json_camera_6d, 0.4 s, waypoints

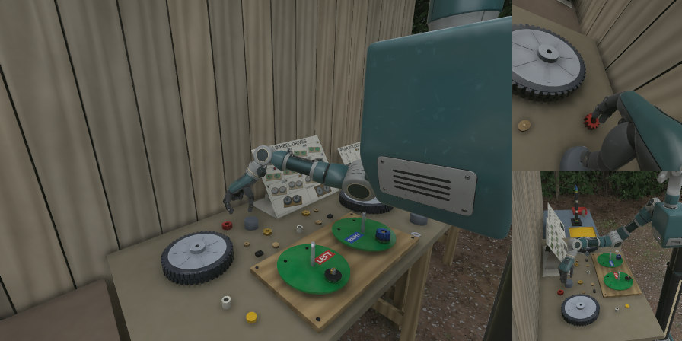R -56 143 918, 6 95 30, -100 5 3, 53, tips 15 13 125, 23 81 126, 6 81 125, -10 40 66, -22 40 59. Base. Camera 501, -5 -95 -31
{"arm": {"position": [-0.056, 0.143, 0.918], "rotation": [-0.012, 0.302, -0.953, -0.998, 0.052, 0.029], "gripper": 0.053, "thumb": [0.015, 0.013, 0.125], "index": [0.023, 0.081, 0.126], "middle": [0.006, 0.081, 0.125], "ring": [-0.010, 0.040, 0.066], "little": [-0.022, 0.040, 0.059]}, "base": [0.000, 0.000, 0.000]}

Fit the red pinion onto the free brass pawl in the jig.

{"arm": {"position": [-0.114, 0.173, 0.951], "rotation": [-0.126, 0.315, -0.941, -0.991, 0.012, 0.136], "gripper": 0.053, "thumb": [0.015, 0.013, 0.125], "index": [0.023, 0.081, 0.126], "middle": [0.006, 0.081, 0.125], "ring": [-0.010, 0.040, 0.066], "little": [-0.021, 0.040, 0.059]}, "base": [0.000, 0.000, 0.000]}
